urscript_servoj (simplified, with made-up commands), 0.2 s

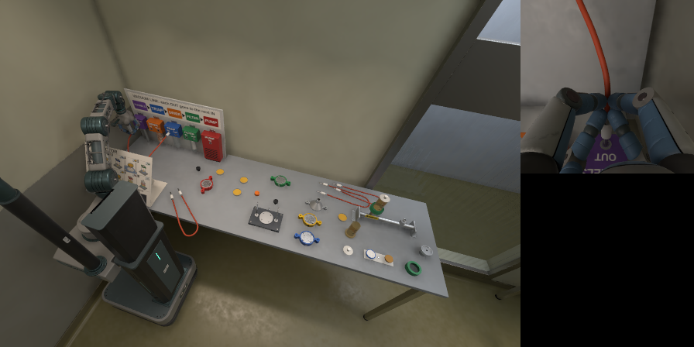R joints 77 -13 37 62 8 77 -30, 296 -612 172, 0 -7 -100, 74 -67 5, 9, tips 0 -14 158, 15 0 158, 0 14 156, -13 0 155. Torso joints 593. Base. Camera -811 338 1183, 15 -65 -75, -96 -29 6
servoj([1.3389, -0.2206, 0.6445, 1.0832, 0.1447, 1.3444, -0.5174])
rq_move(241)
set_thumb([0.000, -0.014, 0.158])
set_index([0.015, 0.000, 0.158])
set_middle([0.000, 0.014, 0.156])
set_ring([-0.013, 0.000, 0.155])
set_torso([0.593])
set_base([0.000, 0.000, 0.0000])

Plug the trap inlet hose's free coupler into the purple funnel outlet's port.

servoj([1.3382, -0.2174, 0.6503, 1.0731, 0.1472, 1.3441, -0.5198])
rq_move(255)
set_thumb([0.000, 0.009, 0.144])
set_index([-0.018, 0.000, 0.135])
set_middle([0.000, -0.016, 0.136])
set_ring([0.013, 0.000, 0.137])
